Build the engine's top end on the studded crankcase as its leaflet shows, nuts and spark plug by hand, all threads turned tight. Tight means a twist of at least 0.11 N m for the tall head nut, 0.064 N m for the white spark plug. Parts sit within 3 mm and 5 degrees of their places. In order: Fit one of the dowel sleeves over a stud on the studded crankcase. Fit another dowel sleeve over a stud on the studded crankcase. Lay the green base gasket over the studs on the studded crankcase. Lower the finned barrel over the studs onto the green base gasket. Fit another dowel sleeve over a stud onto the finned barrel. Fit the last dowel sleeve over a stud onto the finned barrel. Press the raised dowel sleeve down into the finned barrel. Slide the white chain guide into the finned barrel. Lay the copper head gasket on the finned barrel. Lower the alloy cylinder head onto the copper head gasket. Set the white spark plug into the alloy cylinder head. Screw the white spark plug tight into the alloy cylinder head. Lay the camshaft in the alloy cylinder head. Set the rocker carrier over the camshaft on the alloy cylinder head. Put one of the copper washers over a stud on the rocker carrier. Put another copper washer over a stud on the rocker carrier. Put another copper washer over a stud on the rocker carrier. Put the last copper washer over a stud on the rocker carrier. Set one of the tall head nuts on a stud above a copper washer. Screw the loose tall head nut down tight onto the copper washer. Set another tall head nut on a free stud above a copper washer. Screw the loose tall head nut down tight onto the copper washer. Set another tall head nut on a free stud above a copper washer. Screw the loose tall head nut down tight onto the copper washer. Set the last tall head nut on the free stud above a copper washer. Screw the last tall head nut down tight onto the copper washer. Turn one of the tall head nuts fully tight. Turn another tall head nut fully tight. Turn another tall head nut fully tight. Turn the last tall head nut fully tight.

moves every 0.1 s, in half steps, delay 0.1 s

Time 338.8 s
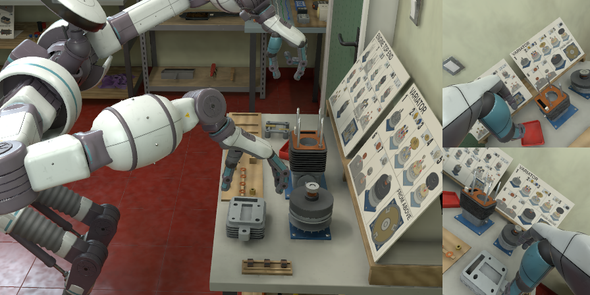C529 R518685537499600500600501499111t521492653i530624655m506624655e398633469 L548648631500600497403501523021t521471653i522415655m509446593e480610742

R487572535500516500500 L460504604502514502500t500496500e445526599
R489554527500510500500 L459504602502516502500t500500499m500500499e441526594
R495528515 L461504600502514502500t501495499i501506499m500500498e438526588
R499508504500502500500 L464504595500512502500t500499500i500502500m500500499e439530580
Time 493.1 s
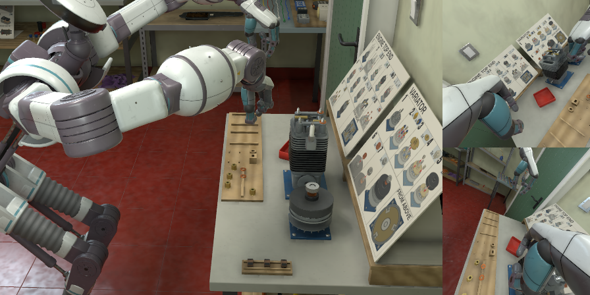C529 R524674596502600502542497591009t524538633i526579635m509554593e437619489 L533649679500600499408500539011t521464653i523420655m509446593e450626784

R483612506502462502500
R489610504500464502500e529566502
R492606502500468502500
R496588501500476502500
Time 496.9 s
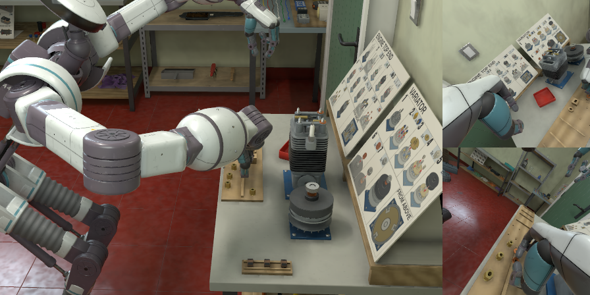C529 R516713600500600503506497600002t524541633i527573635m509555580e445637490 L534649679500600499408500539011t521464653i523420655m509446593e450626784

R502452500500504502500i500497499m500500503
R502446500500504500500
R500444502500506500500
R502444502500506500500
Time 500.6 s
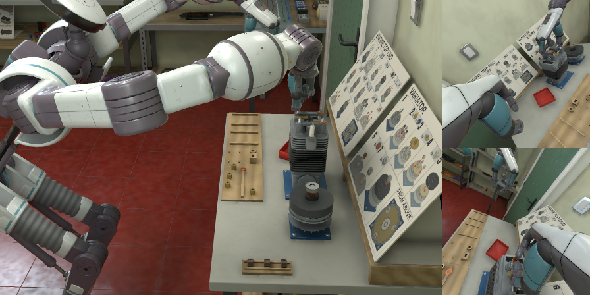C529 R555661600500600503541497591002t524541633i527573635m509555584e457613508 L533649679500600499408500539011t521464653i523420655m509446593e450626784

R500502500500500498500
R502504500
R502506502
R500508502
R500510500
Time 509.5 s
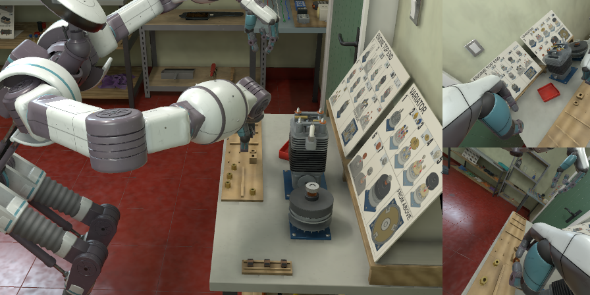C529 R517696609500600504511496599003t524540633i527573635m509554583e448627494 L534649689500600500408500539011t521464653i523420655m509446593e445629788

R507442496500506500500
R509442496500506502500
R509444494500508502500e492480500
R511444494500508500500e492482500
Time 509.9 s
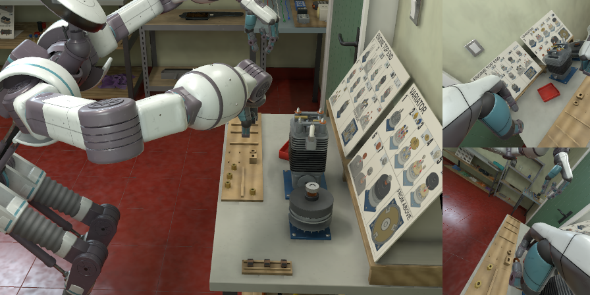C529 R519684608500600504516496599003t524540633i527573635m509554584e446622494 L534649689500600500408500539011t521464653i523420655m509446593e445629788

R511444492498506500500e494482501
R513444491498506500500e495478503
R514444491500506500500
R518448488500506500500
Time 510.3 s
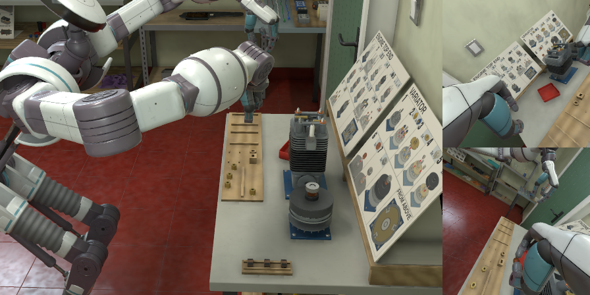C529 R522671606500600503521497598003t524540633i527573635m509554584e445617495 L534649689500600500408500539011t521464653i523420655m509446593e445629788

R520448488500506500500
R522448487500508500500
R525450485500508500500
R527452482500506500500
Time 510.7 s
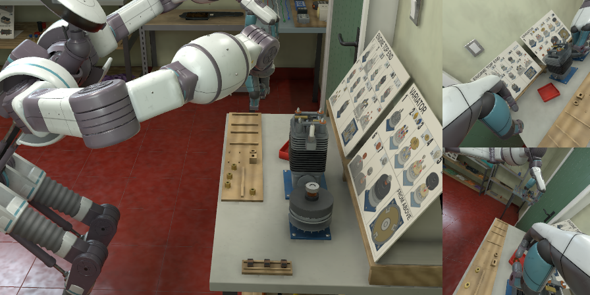C529 R526660603500600504527496596003t524540633i527573635m509554584e444613496 L534649689500600500408500539011t521464653i523420655m509446593e445629788

R531458480500506500500
R536462476498506498500
R540468474498506498500
R542472473500506500500
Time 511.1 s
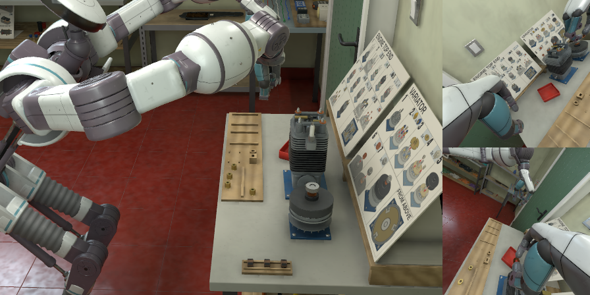C529 R534650598501600503531497595003t524540633i527573635m509554584e444609498 L534649689500600500408500539011t521464653i523420655m509446593e445629788

R545482470500508500500
R547492470500508500500
R547504470500506500500
R545512470500506498500
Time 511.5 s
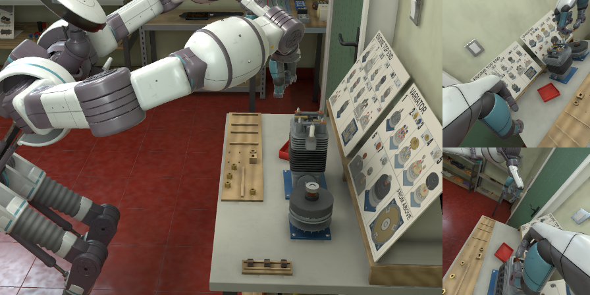C529 R544648591501600504536496593003t524540633i527573635m509554584e447609500 L534649689500600500408500539011t521464653i523420655m509446593e445629788

R541522471498506498500
R538528474498506500500
R531538480500506500500
R523542485
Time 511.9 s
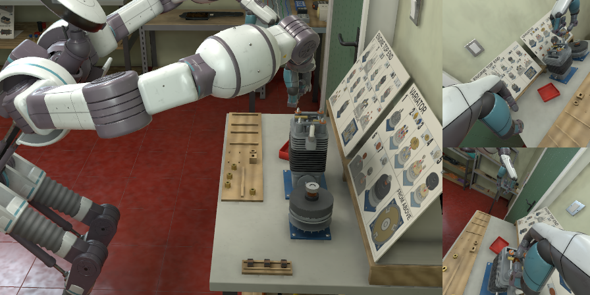C529 R552654586500600503540497592003t524540633i527573635m509554584e450612501 L534649689500600500408500539011t521464653i523420655m509446593e445629788

R514538491500502498500e505522495
R507532496
R502520498
hold
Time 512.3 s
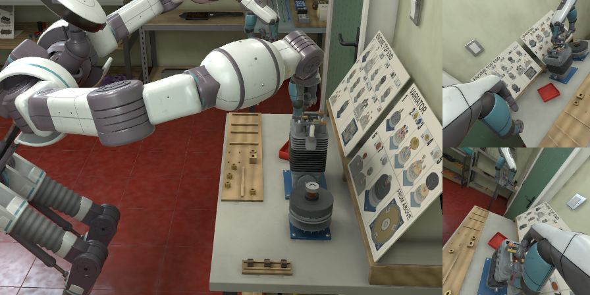C529 R554661584501600503541497591003t524540633i527573635m509554584e451615501 L534649689500600500408500539011t521464653i523420655m509446593e445629788

R500500500
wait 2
R500502500
R500504502500502500500
R498506502
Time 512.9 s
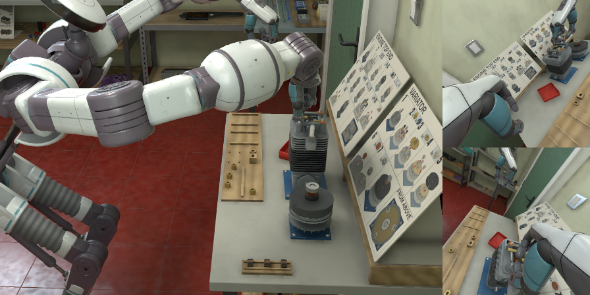C529 R555661584501600503541497591003t524540633i527573635m509554584e450615500 L534649689500600500408500539011t521464653i523420655m509446593e445629788

R498508500
R500510500
R502510500
R500510500
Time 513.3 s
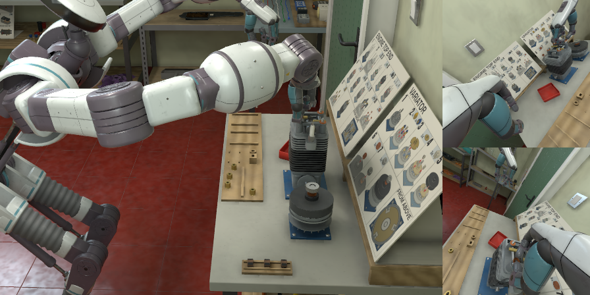C529 R554663585501600503542497591003t524540633i527573635m509554584e450616500 L534649689500600500408500539011t521464653i523420655m509446593e445629788

R500510500
R500508500
R500508500
hold
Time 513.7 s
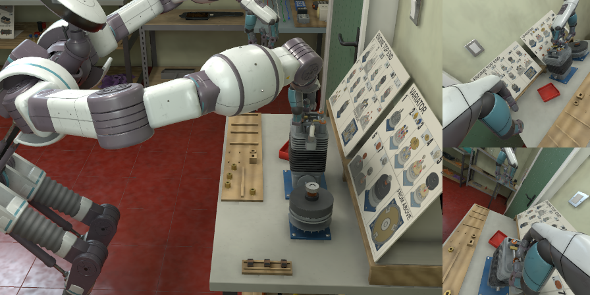C529 R554665585501600503542497591003t524540633i527573635m509554584e450617500 L534649689500600500408500539011t521464653i523420655m509446593e445629788

hold
hold
Rt500501500i500499500
Rt500501500i500499500
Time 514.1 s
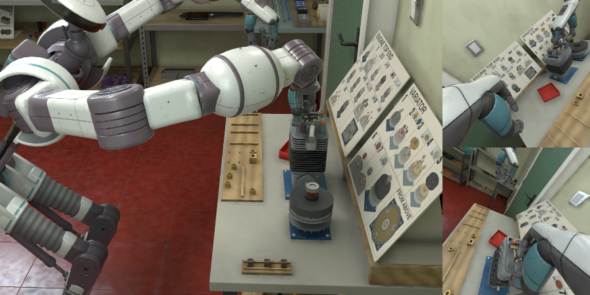C529 R554665585501600503542497591003t524540633i527573635m509554584e450617500 L534649689500600500408500539011t521464653i523420655m509446593e445629788

Rt500499500i500501500
hold
Rt500498500i500502500
Rt500497500i499505500m500500504
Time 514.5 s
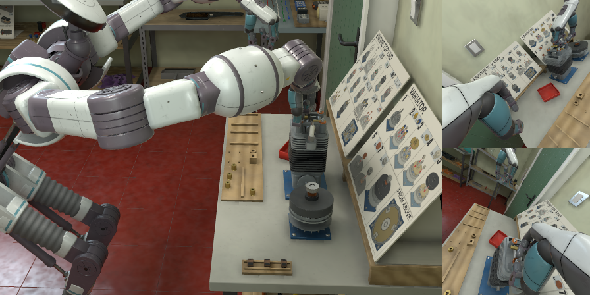C529 R554665585501600503542497591004t524540633i527574635m509554584e450617500 L534649689500600500408500539011t521464653i523420655m509446593e445629788

Rt500498500m500500506
Rt500499500m500500506
Ri500501500m500500504
Rm500500503
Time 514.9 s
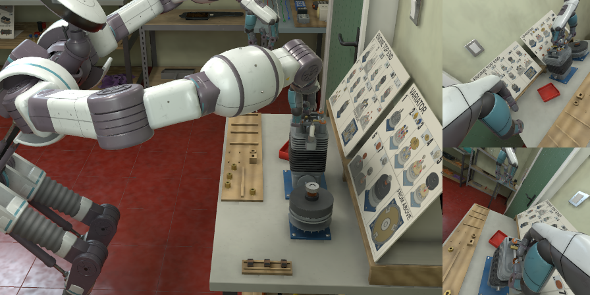C529 R554665585501600503542497591009t524538633i526579635m509554590e450617500 L534649689500600500408500539011t521464653i523420655m509446593e445629788

R500490500
R500472500
R500458500
R500454500
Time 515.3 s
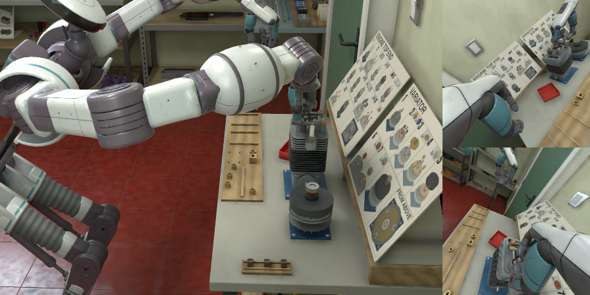C529 R554663585501600503542497591009t524537633i526579635m509554593e450616500 L534649689500600500408500539011t521464653i523420655m509446593e445629788

R500464500
R500482500
hold
hold
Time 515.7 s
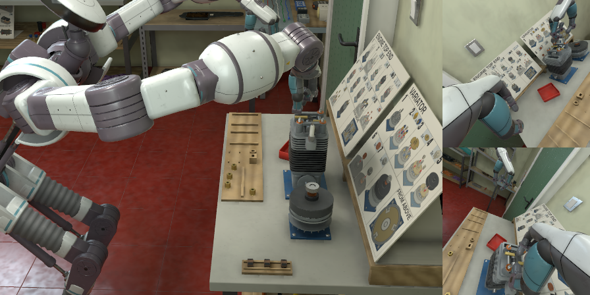C529 R554655585502600503542497591009t524537633i526579635m509554593e450613501 L534649689500600500408500539011t521464653i523420655m509446593e445629788

hold
R493484485500506500500 L493508477500504500500
R485466466500512500500 L486516452500508500500
R474460444500520500500 L478524431500514500500
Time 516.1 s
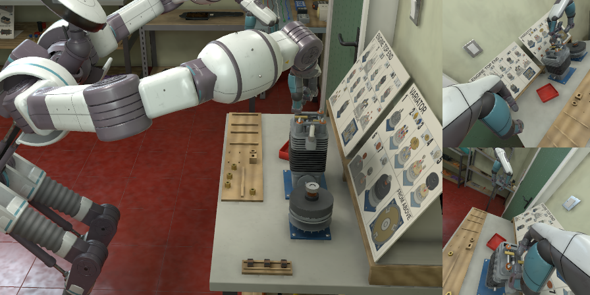C529 R554653583501600503544497590009t524537633i526579635m509554593e449612500 L533650686500600500409500540011t521464653i523420655m509446593e446629788

R466468425500528502500 L473528418498520498500e528500478
R463478416500532502500 L472534410498524498500e532500475
R462486412498534502500 L473536409498526498500e537508472
R462492412498534500500 L473540409498528500500e541512469
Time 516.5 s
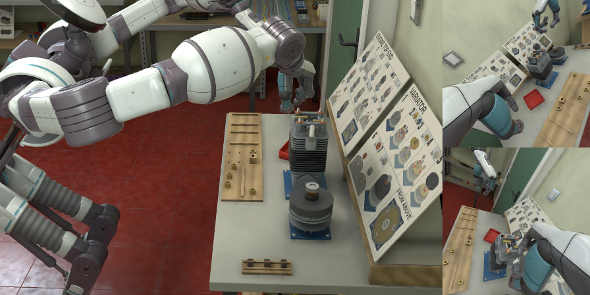C529 R546647566501600503562497578009t524537633i526579635m509554593e436610492 L528657668501600499416501554011t521464653i523420655m509446593e452629783

R462496412498534500500 L474544411498528500500e540510467
R461500410498534502500 L474544411498526498500
R459500410498534502500 L474546413498526498500
R459502410498534502500 L475552415498528498500
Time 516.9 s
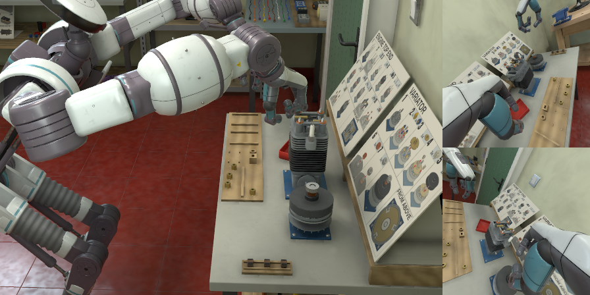C529 R538647547500600502580498560009t524537633i526579635m509554593e420612482 L522666649501600498428502570011t521464653i523420655m509446593e461631776

R461506410498534502500 L475556417496528501500e540522463
R462508414498532500500 L476560421496526501500
R465506419498528500500 L477564425498526498500
R470506433498522502500 L477572429498528498500
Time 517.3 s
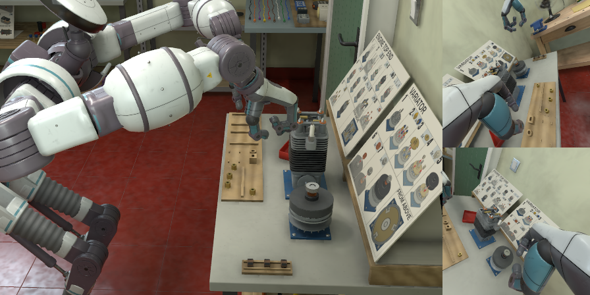C529 R529648528500600501592499538009t524537633i526579635m509554593e405618474 L516678631501600496444504583011t521464653i523420655m509446593e471636766

R478504449498514502500 L481578438498528498500e531540463
R488504472498508500500e486518493 L488584451498524498500e523544471
R496500493498502500500 L490582463498520498500e519546474
L491574477498516500500e511542485
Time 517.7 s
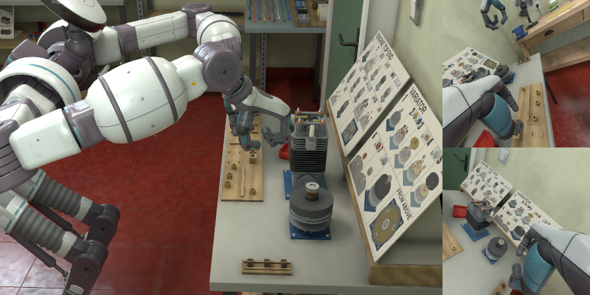C529 R525649519500600501596500529009t524537633i526579635m509554593e398623471 L512695618501600495461505592011t521464653i523420655m509446593e478645758

L498554488498510500500
R500500500 L499530496
L498510498
hold
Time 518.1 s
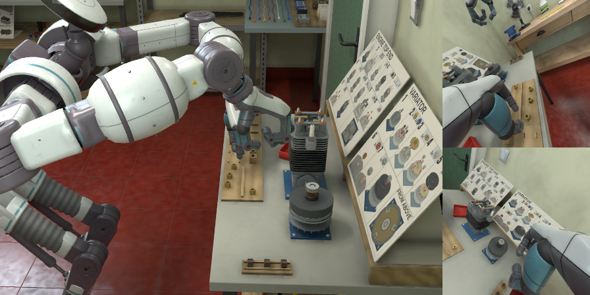C529 R525648519500600501596500529009t524537633i526579635m509554593e398623471 L511705616501600494467506594011t521464653i523420655m509446593e480652756

hold
L497506496500486500500
L494514493500472500500
L492516491500466500500
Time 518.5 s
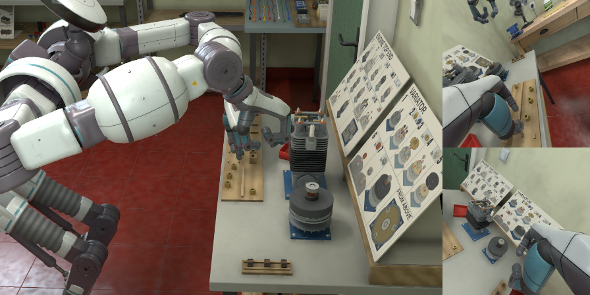C529 R525649519499600501596500529009t524537633i526579635m509554593e398623471 L511706615501600495460505592011t521464653i523420655m509446593e480652755

L492516491500466498500
L494518491500466498500e509508484
L494520493500470500500e509508486
L495528495500482500500e506514491
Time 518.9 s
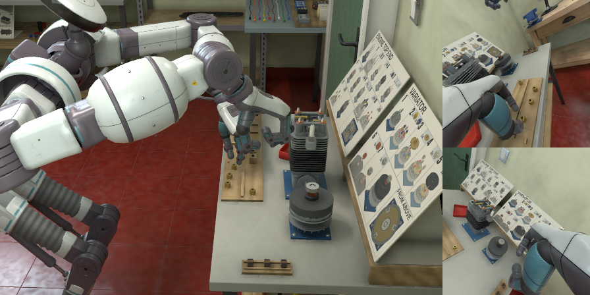C529 R525648519500600501596500529009t524537633i526579635m509554593e398623471 L509710613502600495439506579011t521464653i523420655m509446593e481654753

L495534497
L500522500500498498500
hold
L500500500
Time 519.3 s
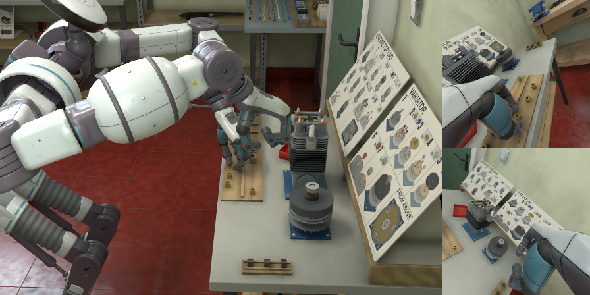C529 R525649519499600501596500529009t524537633i526579635m509554593e398623471 L509715613503600495434506575011t521464653i523420655m509446593e482657752

hold
Lt500499500i500501500
Lt500496500i500504500
Li501505500
Lt500496500i501505500
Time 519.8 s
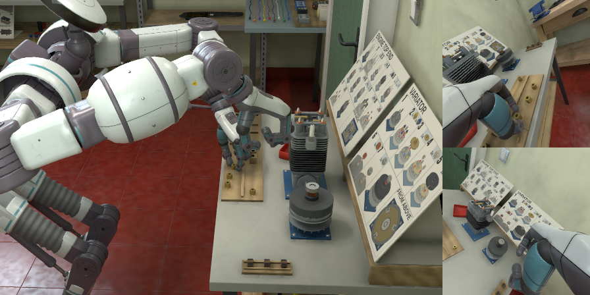C529 R525649519500600501596500529009t524537633i526579635m509554593e398623471 L509715613503600495434506575009t521463653i523421655m509446593e482657751

Lt500496500i501505500
Li500505500
Lt500498499i500502499
Lt501494498i501506497m500500497
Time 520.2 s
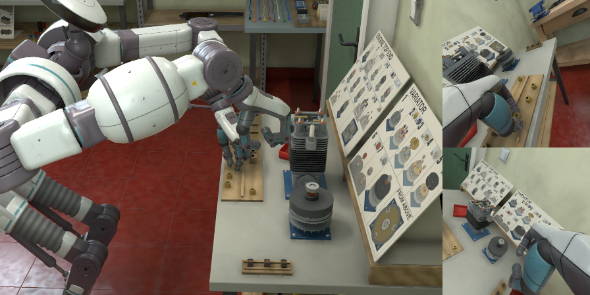C529 R525649519500600501596500529009t524537633i526579635m509554593e398623471 L509715613503600495434506575003t521459653i524426655m509446593e482657751

Lt501490497i502510496m500501496
Lt501490497
Lm500500496
Lm500500496
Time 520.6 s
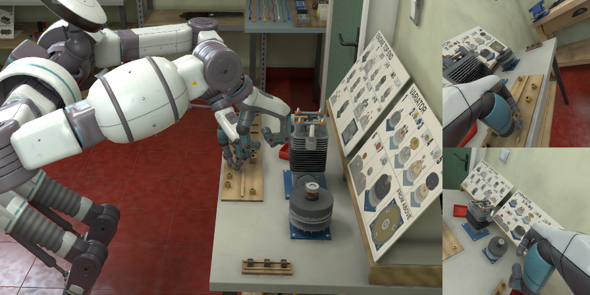C529 R525649519500600501596500529009t524537633i526579635m509554593e398623471 L509715613503600495434506575001t522458653i524427654m509447589e482657751

Lm500500496
Lm500500496
hold
L500496500m500500496
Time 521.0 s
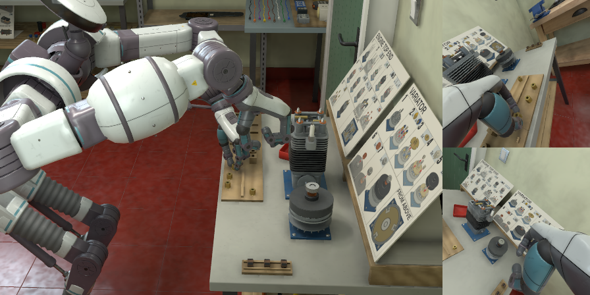C529 R525649519500600501596500529009t524537633i526579635m509554593e398623471 L509715613503600495434506575001t522458652i524427654m509446584e482657751

L500482500
L500464500500498500500
L502444500500492500500m500499498
L502430500500484500500e506456489
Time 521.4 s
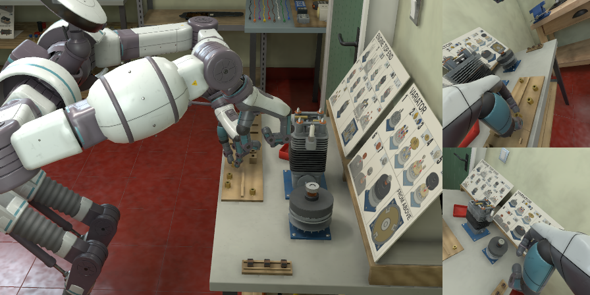C529 R525649519499600501596500529009t524537633i526579635m509554593e398623471 L509711613503600495434506575001t522458652i524427654m509446580e482655752

L505420497500474500500e511446482
L509414496502468500500e514444471
L513414495502464502500e516444466
L519412494500464500500e513440465
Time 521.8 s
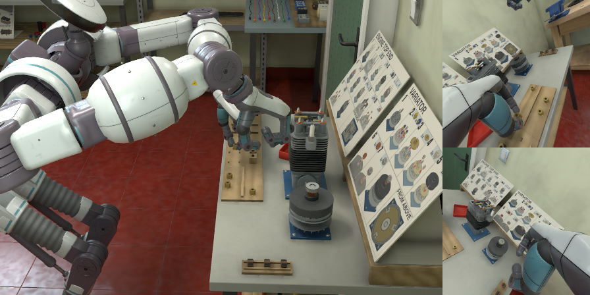C529 R525649519499600501596500529009t524537633i526579635m509554593e398623471 L510695613504600495422506562002t522458652i524427654m509445579e484645748

L524414495500464500500e512438459
L529414494502464500500e513438453
L535418491502464500500e512440451
L541422490502464500500e510442449
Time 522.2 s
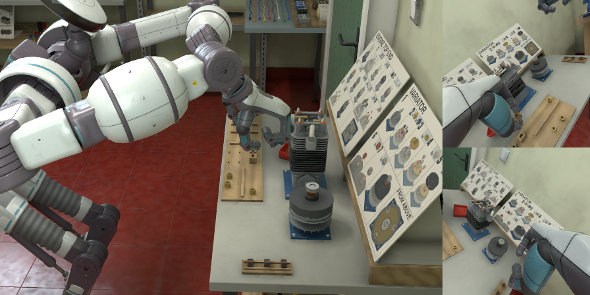C529 R525649519499600500596500529009t524537633i526579635m509554593e398623471 L516674612504600496407505536002t522458652i524427654m509445579e487630738

L547424489502464500500
L554430487502464500500
L560438486502464500500
L566442485502462500500e507456435
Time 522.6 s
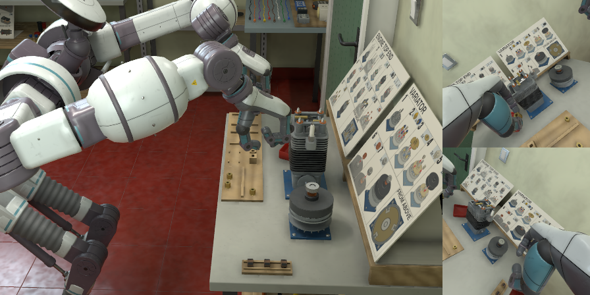C529 R525649519499600501596500529009t524537633i526579635m509554593e398623471 L525660609504600498401504513002t522458652i524427654m509445579e489622729

L572450483502462498500e507462433
L576458483502464498500e506468431
L580468484502464498500e506474429
L584478483500464498500e507482425
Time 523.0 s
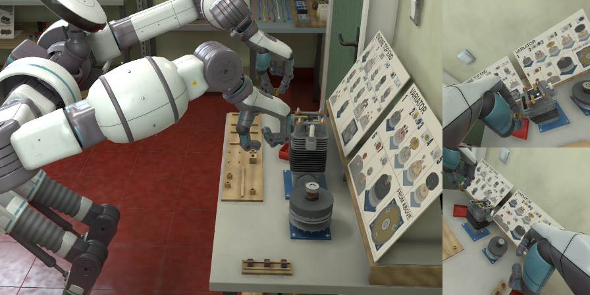C529 R525648519500600500596500529009t524537633i526579635m509554593e398623471 L543648606504600500402504482002t522458652i524427654m509445579e491613711

L588492480500464498500e508490419
L586504481502464498500e507496415
L578524484502468498500e507508425
L567540486502476498500
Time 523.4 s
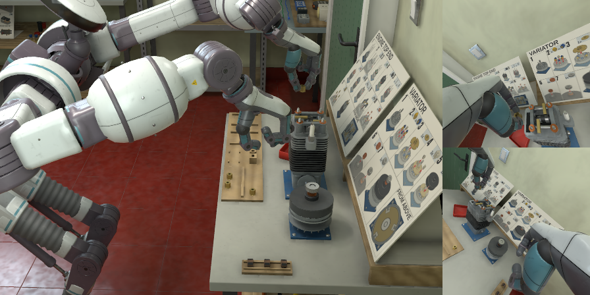C529 R525649519499600500596500529009t524537633i526579635m509554593e398623471 L559646602503600501409503460002t522458652i524427654m509445579e492611698

L547546490502484498500
L527542494502490498500
L512526500
hold
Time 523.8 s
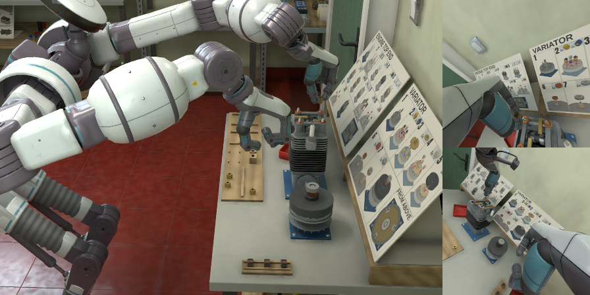C529 R525649519499600501596500529009t524537633i526579635m509554593e398623471 L570656600503600502415504447002t522458652i524427654m509445579e494616687

L500500500500500498500
hold
hold
L500504500
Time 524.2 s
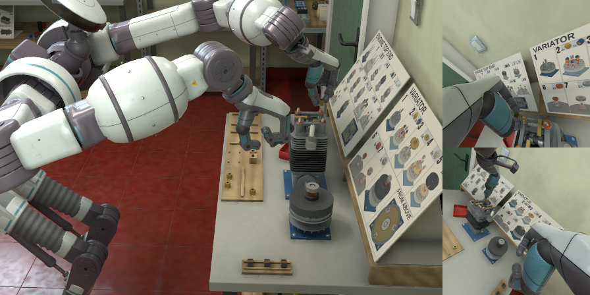C529 R525648519500600501596500529009t524537633i526579635m509554593e398623471 L570656600504600502415505447002t522458652i524427654m509445579e494617688

L500506498500500498500
L500506498
L502506498
L502508500
